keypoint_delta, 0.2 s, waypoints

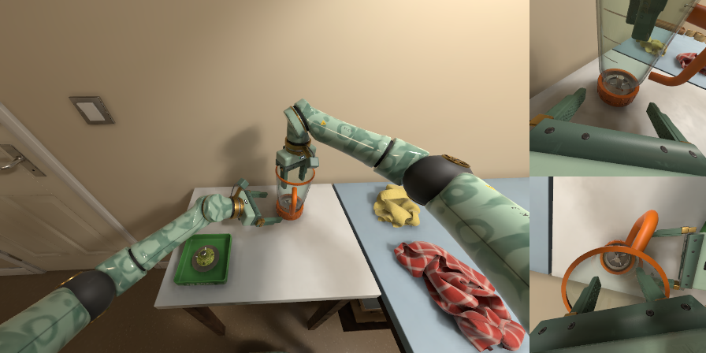R 92 395 416, 2 100 -1, -85 1 -52, 62. L 20 492 386, 83 43 36, 40 1 -92, 107. Base. Camera 550, 0 67 74, 100 0 0

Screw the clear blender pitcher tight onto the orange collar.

R501498499489500516511501486 L500500500 B500500500
